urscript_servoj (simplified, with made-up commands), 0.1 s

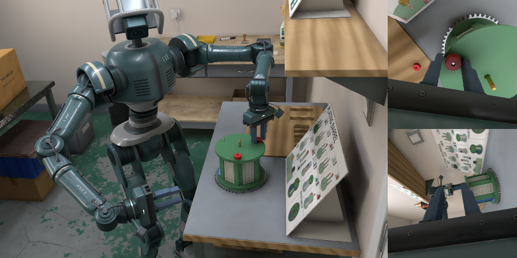R joints 64 54 -85 64 2 66 -22, 565 -239 185, 27 96 -1, -1 -1 -100, 30. L joints 91 43 -94 96 -90 87 -131, 486 196 155, 0 0 -100, -8 -100 0, 34. Torso joints 453. Base. Camera 1310 -680 905, -71 50 -50, 62 78 -8
right: servoj([1.1221, 0.9450, -1.4752, 1.1128, 0.0405, 1.1467, -0.3812])
right: rq_move(186)
left: servoj([1.5820, 0.7456, -1.6324, 1.6767, -1.5657, 1.5162, -2.2920])
left: rq_move(176)
set_torso([0.453])
set_base([0.000, 0.000, 0.0000])

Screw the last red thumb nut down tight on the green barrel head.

left: servoj([1.5808, 0.7444, -1.6308, 1.6756, -1.5664, 1.5168, -2.1988])
left: rq_move(161)
set_base([0.000, 0.000, -0.0001])
